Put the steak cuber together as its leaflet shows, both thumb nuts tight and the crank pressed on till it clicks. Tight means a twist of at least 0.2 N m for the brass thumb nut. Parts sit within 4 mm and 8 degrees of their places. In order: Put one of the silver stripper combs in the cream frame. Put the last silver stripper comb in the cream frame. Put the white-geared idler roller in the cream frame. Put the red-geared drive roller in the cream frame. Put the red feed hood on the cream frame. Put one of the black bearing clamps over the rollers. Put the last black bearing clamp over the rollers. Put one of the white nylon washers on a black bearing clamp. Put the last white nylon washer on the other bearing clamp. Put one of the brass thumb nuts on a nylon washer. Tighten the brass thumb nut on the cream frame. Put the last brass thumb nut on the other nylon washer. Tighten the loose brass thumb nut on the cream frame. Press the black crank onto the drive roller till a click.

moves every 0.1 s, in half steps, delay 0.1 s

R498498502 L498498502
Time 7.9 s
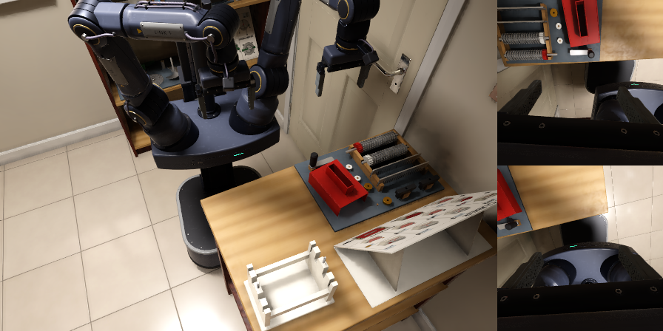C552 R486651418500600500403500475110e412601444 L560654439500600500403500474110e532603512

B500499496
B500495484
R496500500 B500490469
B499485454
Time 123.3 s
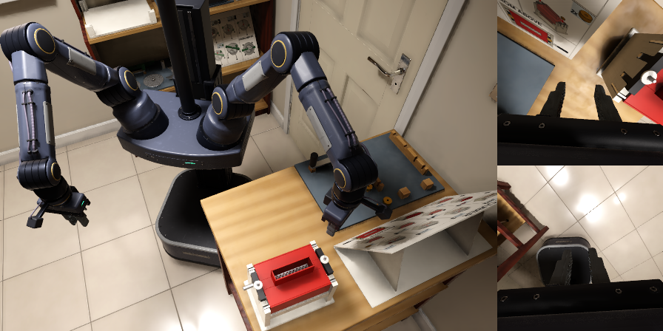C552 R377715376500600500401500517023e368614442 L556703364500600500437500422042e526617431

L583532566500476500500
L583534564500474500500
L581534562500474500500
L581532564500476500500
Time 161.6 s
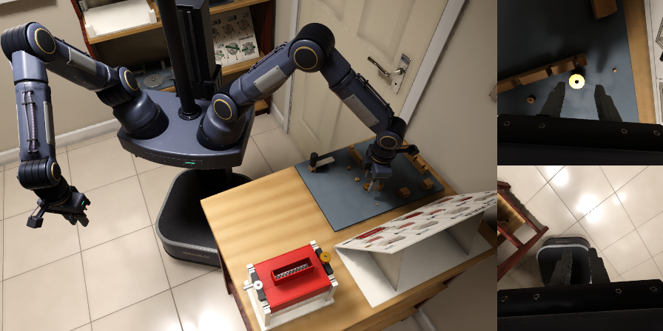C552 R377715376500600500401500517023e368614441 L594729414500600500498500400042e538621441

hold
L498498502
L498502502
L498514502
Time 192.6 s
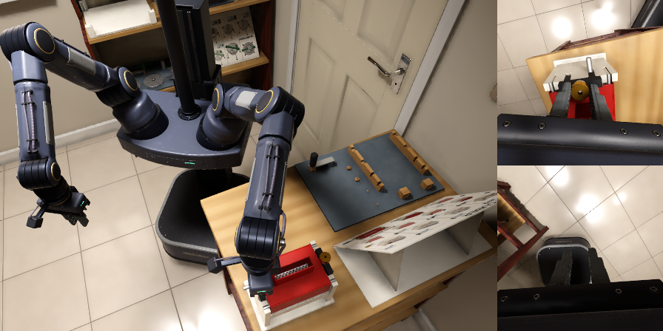C552 R377715376500600500401500517023e368614442 L503701325500600500494500600026e517636402

L502498502500538500500
L502498502500530500500
L502498502498520498500
L500498502498514498500
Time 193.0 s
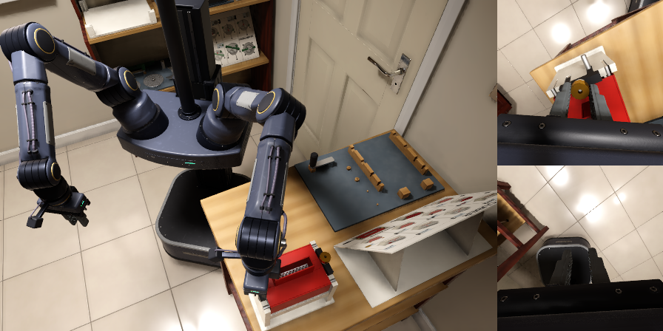C552 R377715376500600500401500517023e368614442 L503701325500600501518500598026e518637402

L500498502500514500500
L498498502500514500500
L498498502500514500500
L498498504500524500500
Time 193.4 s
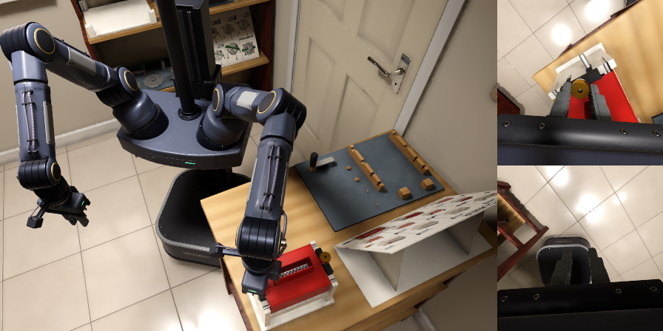C552 R377715376500600500401500517023e368614442 L503701325500600500527500596025e518637402

L498498504500534500500
L498498504500530500500
L498498502500488500500
hold
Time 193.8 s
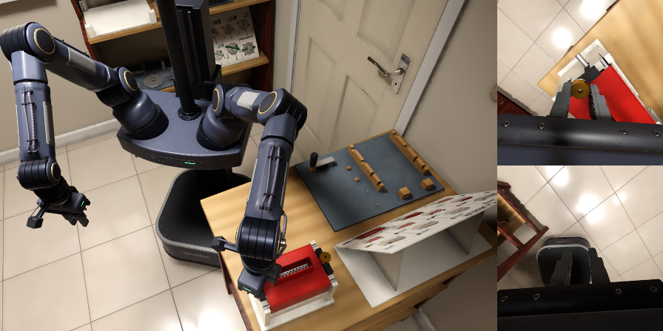C552 R377715376500600500401500517023e368614442 L503701325500600500543500590025e518638402

hold
hold
hold
L500498502500512500500
L500498502500524500500
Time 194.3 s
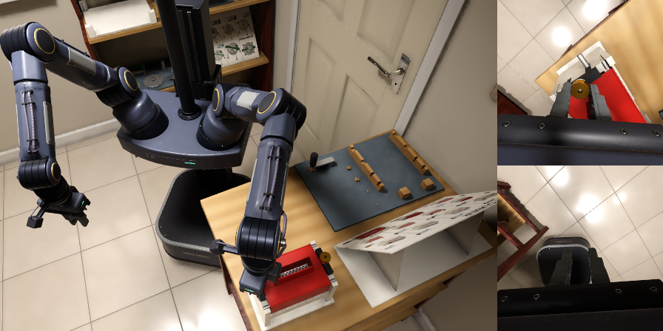C552 R377715376500600500401500517023e368614442 L503701325500600500536500593025e518637402

L500498502500520500500
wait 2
L498498504500502500510
L498498504500502500509
hold
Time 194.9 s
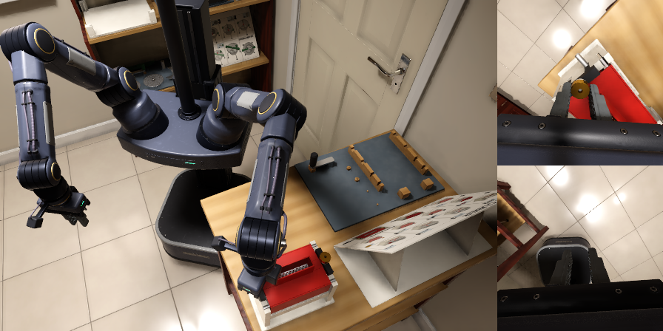C552 R377715376500600500401500517023e368614442 L503701325500600500545500589025e518638402

hold
hold
hold
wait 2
L500470502
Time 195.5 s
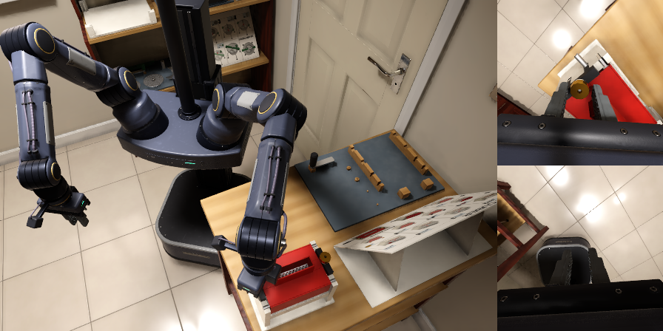C552 R377715376500600500401500517023e368614442 L503701325500600501545500589034e518638402

L500442504498500500506
L508430521498498502500
L520436542501494506500
L535466565501488512500
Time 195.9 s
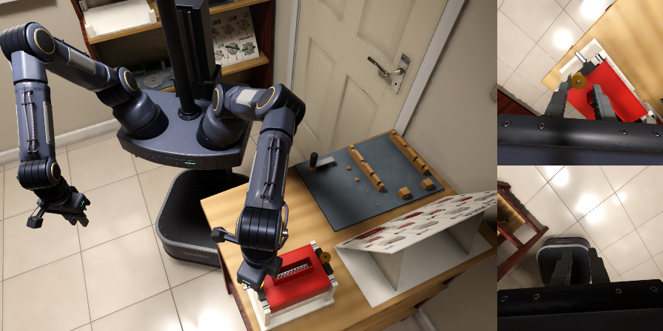C552 R377715376500600500401500517023e368614442 L504691326499600500545501589034e518634404

L545498584501484514500
L550516591502482516500
L548522592502484516500
L548524592502484516500
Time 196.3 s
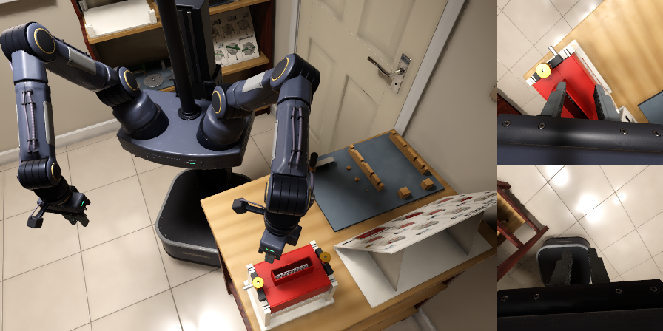C552 R377715376500600500401500517023e368614442 L513689342490599500535504594040e527625420

L545522590502484516500
L547522590502482516500e514472577
L550524591502482516500
L549524589502484516500
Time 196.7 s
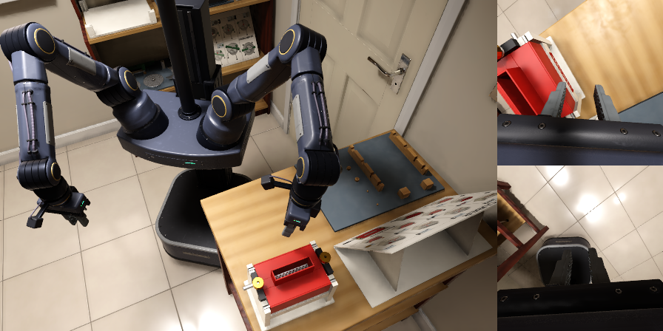C552 R377715376500600500401500517023e368614442 L523694361478598498522507597040e532617438

L547522590500484516500
L547522590500482518500
L547522590502482518500
L549524587502484516500
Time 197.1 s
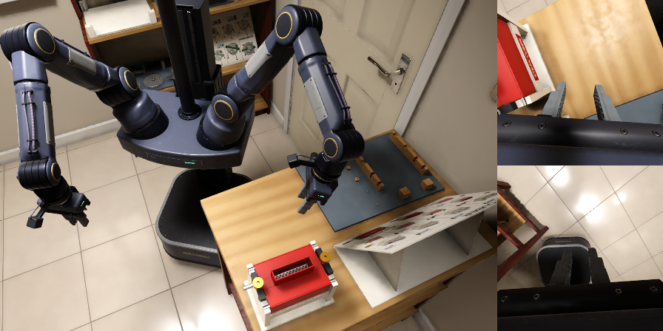C552 R377715376500600500401500517023e368614441 L534700380467594495509509599040e530612450

L550524591502484516500
L550524591502482516500
L550522591502482516500
L547522590502484516500
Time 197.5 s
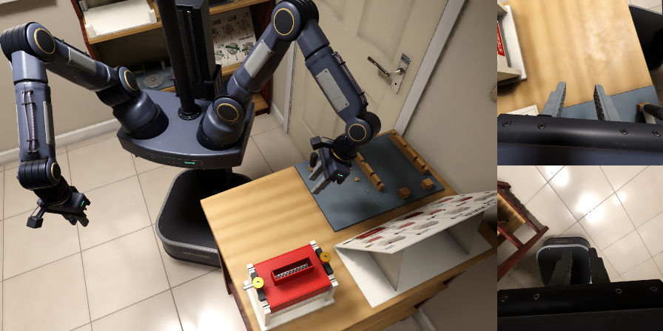C552 R377715376500600500401500517023e368614441 L544705398456589491495508600040e528610455

L547522588502484516500
L549524587502482516500
L549524589502482516500
L550524591502484516500e543530526
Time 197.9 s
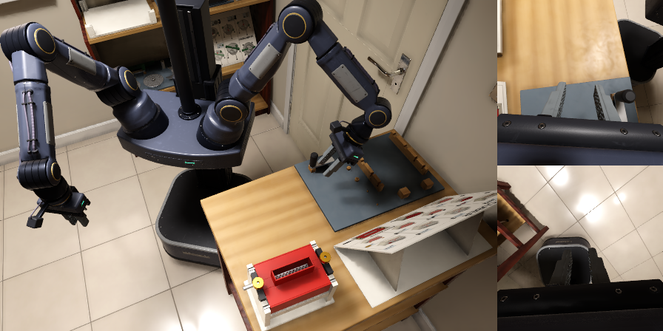C552 R377715376500600500401500517023e368614441 L555710417447584485481506598040e533613458

L547524588501484514500e547536529
L544528580501486514500
L540532572501488512500
L532536557501490510500
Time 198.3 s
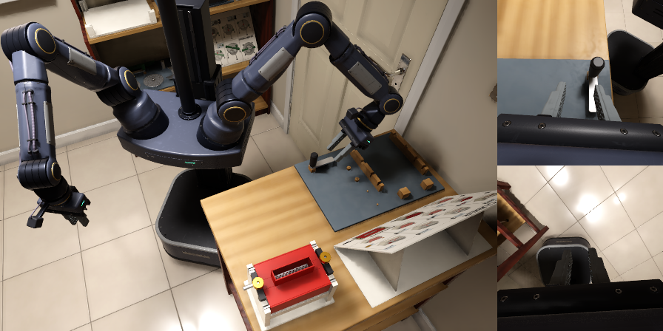C552 R377715376500600500401500517023e368614441 L566716435440577479469502595040e543620464

L518534536501494506500
L506520517
L501506508500498500500
hold
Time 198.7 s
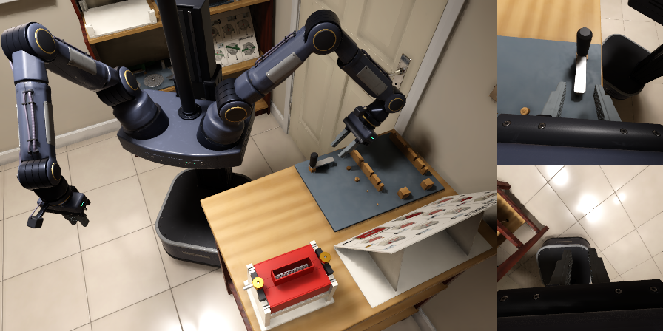C552 R377715376500600500401500517023e368614441 L570722443437574476464500593040e549627467

hold
L494516499
L488532497
L481542496
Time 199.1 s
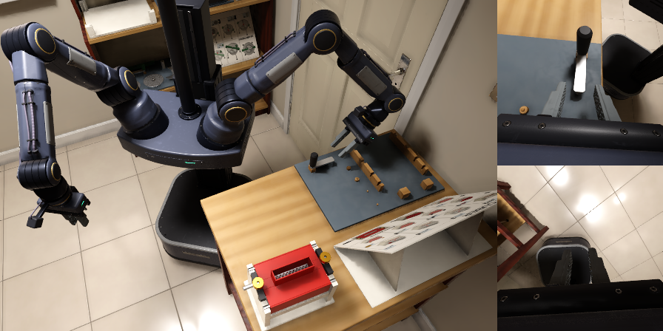C552 R377715376500600500401500517023e368614441 L570724443438574476464500593040e550627467

L481542496
L483540496500502498500
L488532497
L492518499
